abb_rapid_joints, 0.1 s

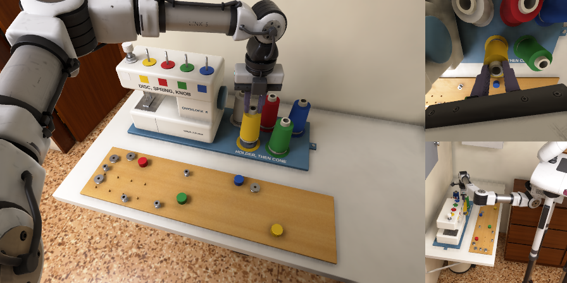R joints -44 98 97 93 -98 -82 -79, 788 -18 155, 0 0 -100, 51 -86 0, 24. Torso joints 656. Base. Camera 324 -201 588, 54 37 -76, 55 -83 -1
MoveAbsJ [-43.9,97.9,97.4,92.5,-97.6,-82.3,-78.5], vmax, fine, tool0;
g_MoveTo 23.7;
Set_torso [656.4];
Set_base [0.0,0.0,0.0];

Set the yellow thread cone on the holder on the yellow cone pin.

MoveAbsJ [-43.8,97.3,97.9,92.5,-97.0,-81.9,-78.6], vmax, fine, tool0;
g_MoveTo 18.9;
Set_base [0.0,0.1,0.0];
